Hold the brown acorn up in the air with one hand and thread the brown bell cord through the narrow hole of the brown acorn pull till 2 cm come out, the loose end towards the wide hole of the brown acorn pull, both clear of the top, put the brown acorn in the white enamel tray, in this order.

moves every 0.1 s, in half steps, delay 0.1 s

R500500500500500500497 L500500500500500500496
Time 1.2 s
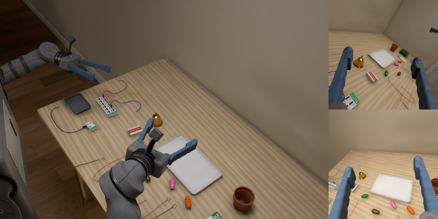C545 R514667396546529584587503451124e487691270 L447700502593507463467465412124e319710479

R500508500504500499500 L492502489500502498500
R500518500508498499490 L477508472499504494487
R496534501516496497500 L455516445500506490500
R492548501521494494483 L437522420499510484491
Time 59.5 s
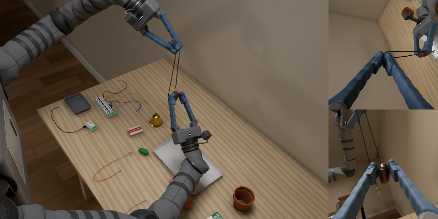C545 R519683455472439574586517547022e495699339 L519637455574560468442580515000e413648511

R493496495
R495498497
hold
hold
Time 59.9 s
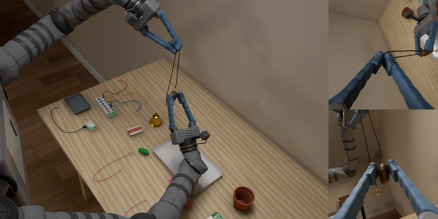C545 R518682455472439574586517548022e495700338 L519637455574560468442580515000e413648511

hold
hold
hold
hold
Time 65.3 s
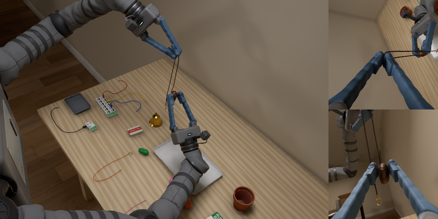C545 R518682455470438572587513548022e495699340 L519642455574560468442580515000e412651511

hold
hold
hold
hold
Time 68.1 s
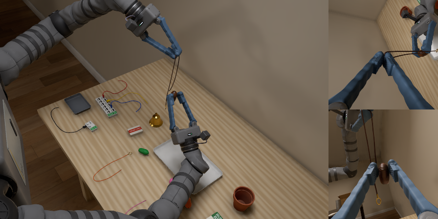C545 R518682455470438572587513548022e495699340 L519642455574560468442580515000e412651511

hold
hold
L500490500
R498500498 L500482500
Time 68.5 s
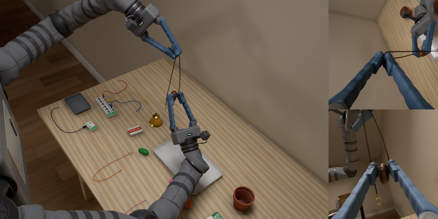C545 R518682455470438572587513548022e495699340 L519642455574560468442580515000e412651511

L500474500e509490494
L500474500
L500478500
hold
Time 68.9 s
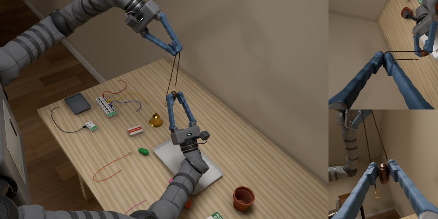C545 R518682455470438572587513548022e495699339 L519638455574560468442580515000e413649510

hold
hold
hold
hold
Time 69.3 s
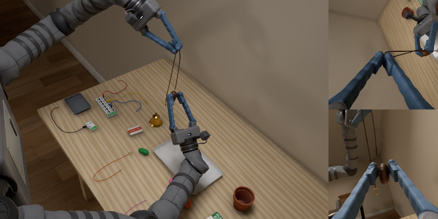C545 R518682455470438572587513548022e495699339 L519637455574560468442580515000e414649510

hold
hold
hold
hold
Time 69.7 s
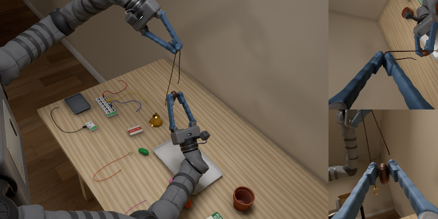C545 R518682455470438572587513548022e495699339 L519637455574560468442580515000e414649510

hold
hold
hold
hold
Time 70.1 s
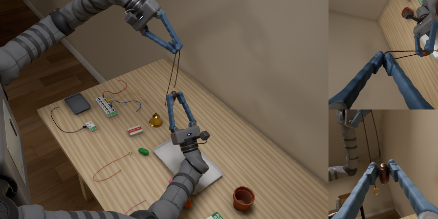C545 R518682455470438572587513548022e495699339 L519637455574560468442580515000e414649510

hold
hold
hold
hold
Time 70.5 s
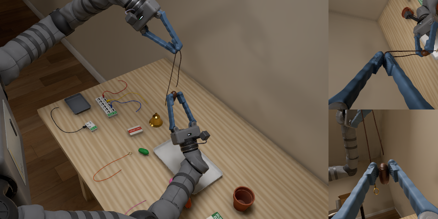C545 R518682455470438572587513548022e495699339 L519637455574560468442580515000e413649510

hold
hold
hold
hold
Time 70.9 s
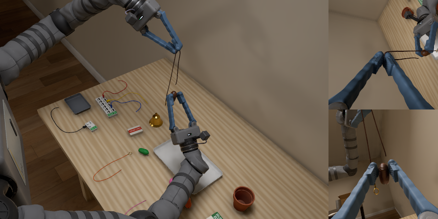C545 R518682455470438572587513548022e495699339 L519637455574560468442580515000e413649510

hold
hold
hold
hold
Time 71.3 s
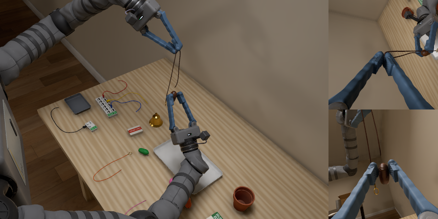C545 R518682455470438572587513548022e495699339 L519637455574560468442580515000e413649510

hold
hold
hold
hold
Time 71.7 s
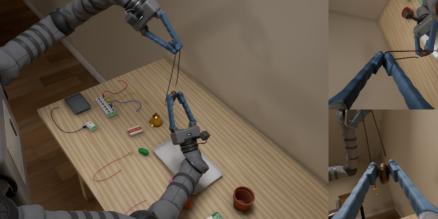C545 R518682455470438572587513548022e495699339 L519637455574560468442580515000e413649510

hold
hold
hold
hold
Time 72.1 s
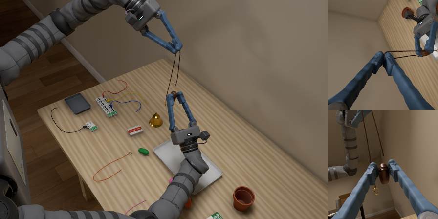C545 R518682455470438572587513548022e495699339 L519637455574560468442580515000e413649510

hold
hold
hold
hold
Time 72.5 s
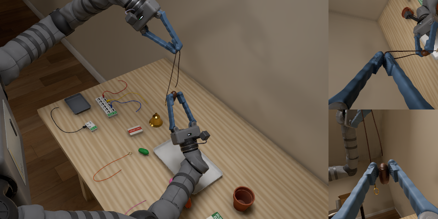C545 R518682455470438572587513548022e495699339 L519637455574560468442580515000e413649510

hold
hold
hold
hold
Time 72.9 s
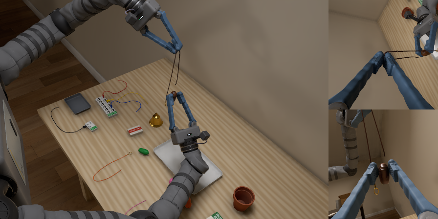C545 R518682455470438572587513548022e495699339 L519637455574560468442580515000e413649510

hold
hold
hold
hold
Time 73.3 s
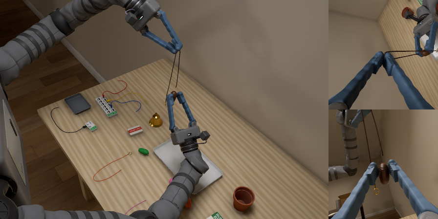C545 R518682455470438572587513548022e495699339 L519637455574560468442580515000e413649510

hold
hold
hold
hold
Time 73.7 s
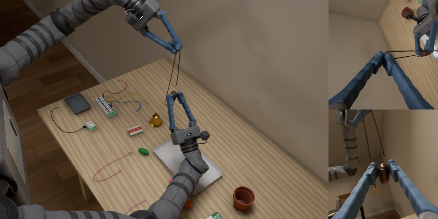C545 R518682455470438572587513548022e495699339 L519637455574560468442580515000e413649510

hold
hold
hold
hold
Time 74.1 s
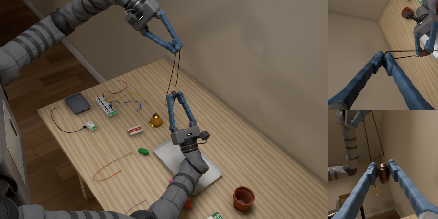C545 R518682455470438572587513548022e495699339 L519637455574560468442580515000e413649510

hold
hold
hold
hold
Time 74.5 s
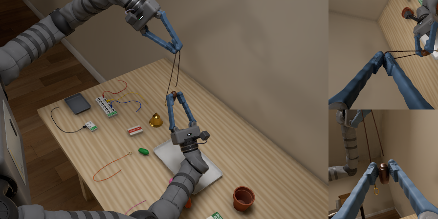C545 R518682455470438572587513548022e495699339 L519637455574560468442580515000e413649510

hold
hold
hold
hold
hold
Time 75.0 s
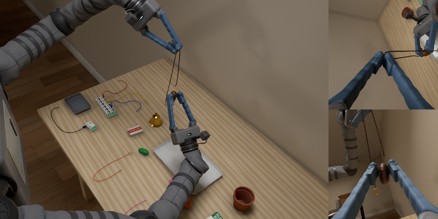C545 R518682455470438572587513548022e495699339 L519637455574560468442580515000e413649510

hold
hold
hold
hold
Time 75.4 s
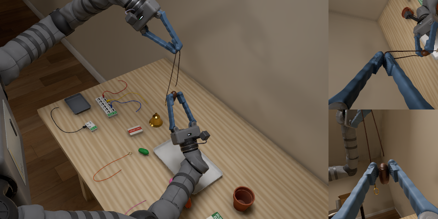C545 R518682455470438572587513548022e495699339 L519637455574560468442580515000e413649510

hold
hold
hold
hold
hold
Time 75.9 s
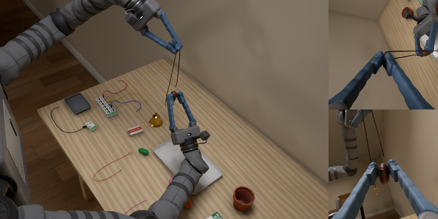C545 R518682455470438572587513548022e495699339 L519637455574560468442580515000e413649510

hold
hold
hold
hold
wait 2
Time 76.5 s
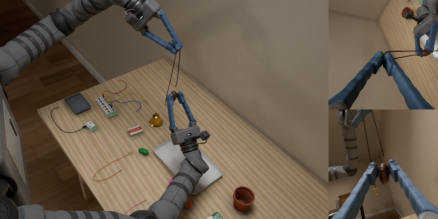C545 R518682455470438572587513548022e495699339 L519637455574560468442580515000e413649510

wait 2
R501498504506500501500
R501496506513500502500
R502494510519502503500
R504494511525502504500
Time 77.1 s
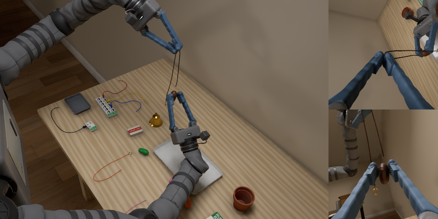C545 R518682455470436571587512548022e494700342 L519637455574560468442580515000e414649510

R504492511525502504500
R502492512523502502500
R501492508516502501500
R501492504
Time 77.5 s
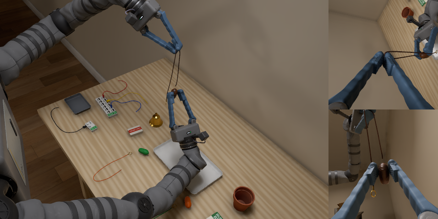C545 R518681457471426561587507549022e488699357 L519637455574560468442580515000e414648510

R500492502
hold
hold
R502498500
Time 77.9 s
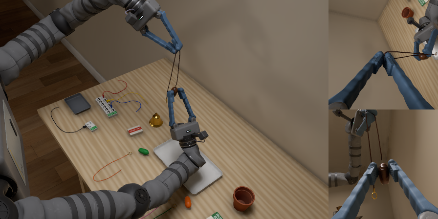C545 R518679457472424559587505548022e487699359 L519637455574560468442580515000e413649510

hold
hold
hold
hold
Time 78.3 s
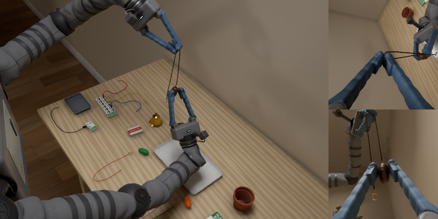C545 R519679457472424559587505548022e487698359 L519637455574560468442580515000e413649510

hold
hold
hold
hold
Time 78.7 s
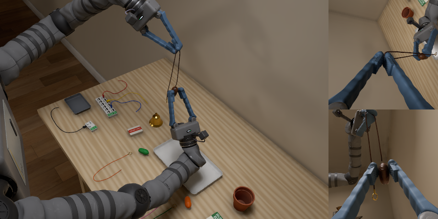C545 R519679457472424559587505548022e487698359 L519637455574560468442580515000e413649510

hold
hold
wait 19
R498500500
R498498498
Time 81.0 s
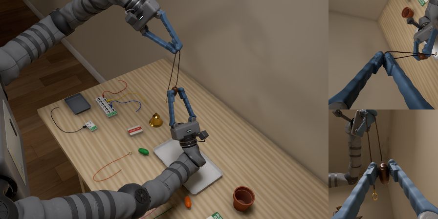C545 R519679457472424559587505548022e487698359 L519637455574560468442580515000e413649510

R496498499
hold
hold
hold
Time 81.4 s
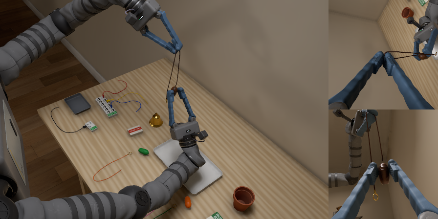C545 R518679457472424559587505548022e488699358 L519637455574560468442580515000e413649510

hold
hold
hold
hold
